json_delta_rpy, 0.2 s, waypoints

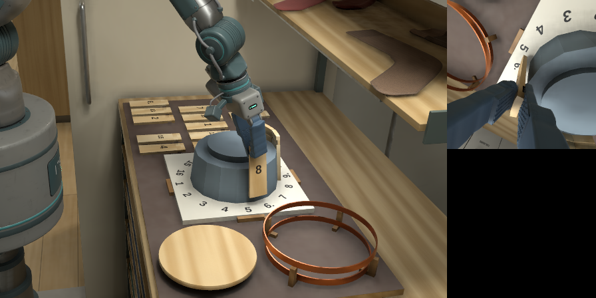R 599 -208 152, 33 -2 -94, -29 95 -12, 8. Base. Camera 347 -1234 701, 16 87 -46, 99 -15 5

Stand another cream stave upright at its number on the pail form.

{"arm": {"position": {"x": 17.6, "y": 5.9, "z": 3.4}, "rotation": {"roll": -0.2, "pitch": -0.3, "yaw": 10.0}, "grip": 0.00}}
